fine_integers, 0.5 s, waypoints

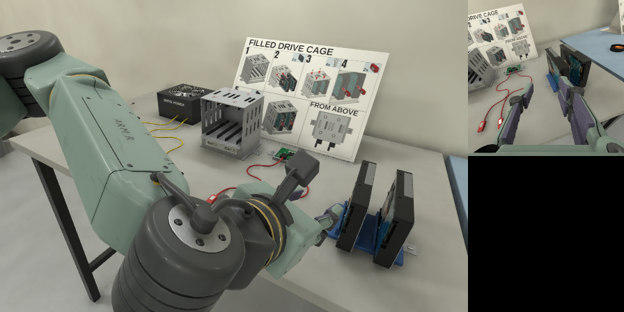R 585 -466 121, 83 -39 -39, -49 -85 -18, 46. Base. Camera 282 -429 368, 83 21 -51, 27 -96 4
58538,-46620,12064,23860,-7857,16509,4603,0,0,0

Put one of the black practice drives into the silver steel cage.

58855,-53746,9267,24483,-2981,17105,4603,-9,0,-1
